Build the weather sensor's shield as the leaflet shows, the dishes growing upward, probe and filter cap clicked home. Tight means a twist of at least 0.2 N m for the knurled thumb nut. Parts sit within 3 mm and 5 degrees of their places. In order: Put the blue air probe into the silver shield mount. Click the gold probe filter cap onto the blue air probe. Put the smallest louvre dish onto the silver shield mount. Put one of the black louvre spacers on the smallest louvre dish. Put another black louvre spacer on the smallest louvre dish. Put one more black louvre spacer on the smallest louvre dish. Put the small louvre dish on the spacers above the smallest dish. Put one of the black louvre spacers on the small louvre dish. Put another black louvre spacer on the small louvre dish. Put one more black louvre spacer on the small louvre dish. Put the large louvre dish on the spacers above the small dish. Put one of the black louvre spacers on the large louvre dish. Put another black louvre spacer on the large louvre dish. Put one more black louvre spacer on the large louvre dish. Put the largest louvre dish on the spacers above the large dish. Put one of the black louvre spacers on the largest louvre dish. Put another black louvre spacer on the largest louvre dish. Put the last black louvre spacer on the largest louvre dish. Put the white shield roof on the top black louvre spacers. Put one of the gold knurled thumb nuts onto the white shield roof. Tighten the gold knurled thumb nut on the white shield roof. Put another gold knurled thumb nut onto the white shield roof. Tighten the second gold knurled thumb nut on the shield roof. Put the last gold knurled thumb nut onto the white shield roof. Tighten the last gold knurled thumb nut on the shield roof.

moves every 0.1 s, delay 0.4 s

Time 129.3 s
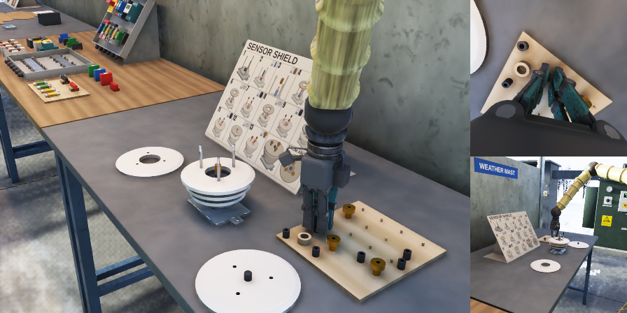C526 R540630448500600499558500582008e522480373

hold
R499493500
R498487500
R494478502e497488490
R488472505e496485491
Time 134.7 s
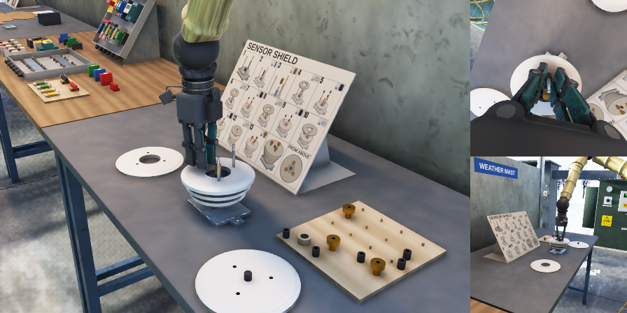C526 R481609477501600500557500582017e505456408

R510465492500502500500
R520475485500503501500
R532488477500505501500e510503458
R541502471499507500500e512509460
R546512468499507500500e512513463
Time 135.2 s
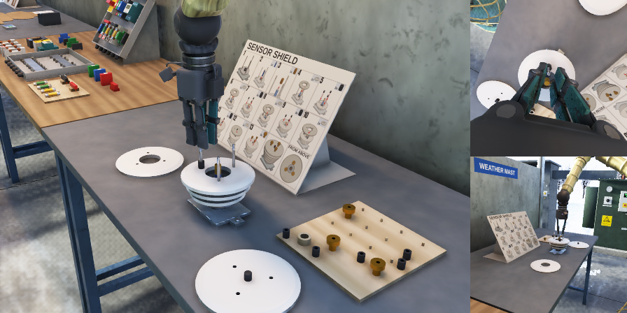C526 R483594475501600500559499581024e505448396

R547517468500508499500e512516465
R547519467500508499500e511518467
R547520466499508499500e510518469
R547521466499507499500e508518471
R547521467500507499500e507520472
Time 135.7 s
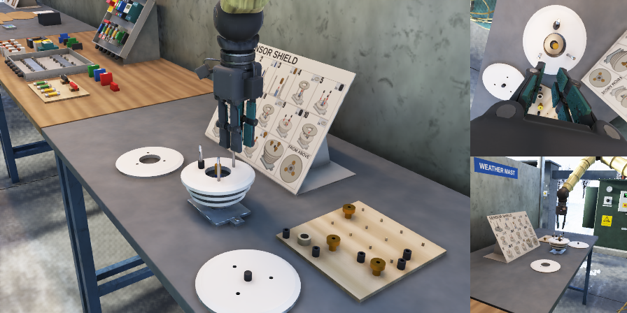C526 R505595461500600500568500573024e512453374

R547521467500508499500e507521472
R547520466499508499500e506521475
R547521466499508499500e505520477
R545522469500507499500e505522481
R541523472500506499500e505521485
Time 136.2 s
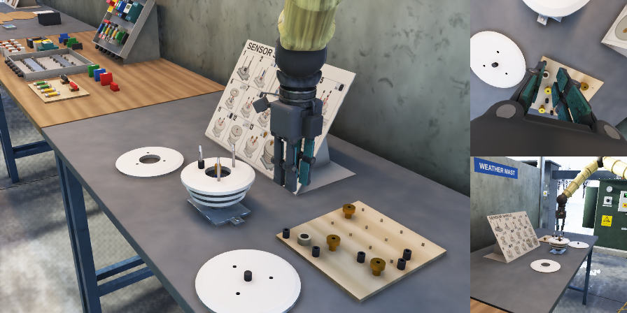C526 R531606442500600500578500563024e517465357

R531523478500505499500e505520492
R520522486500504499500
R510516494
R503509498
R499503500
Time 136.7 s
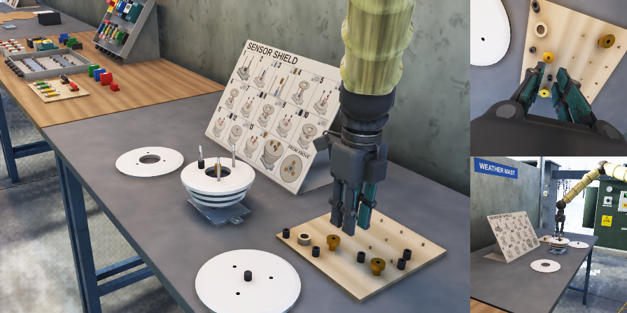C526 R553619426500600500585500553024e520477346

hold
hold
hold
hold
hold
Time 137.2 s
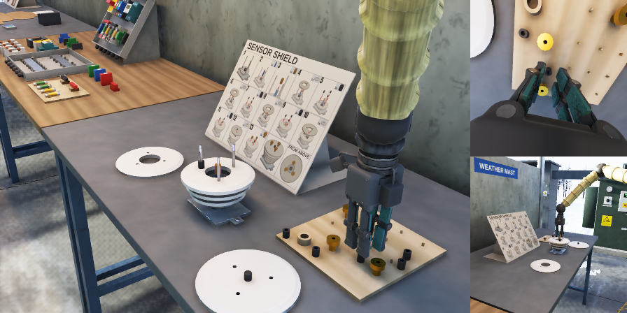C526 R557624424500600500586500551024e521479348

hold
R499501500
R499501500
hold
hold
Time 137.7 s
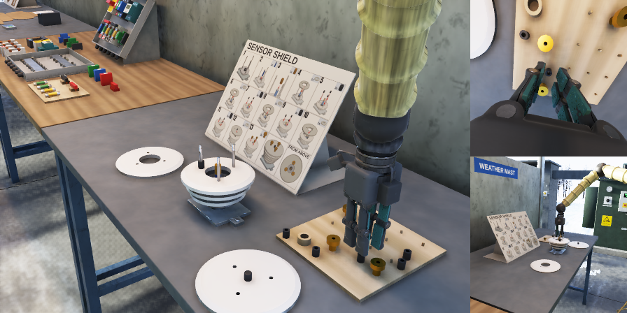C526 R556623425501600500586500551024e521479348

hold
R501505500
R500509501
R498511501
R498511501500500500500
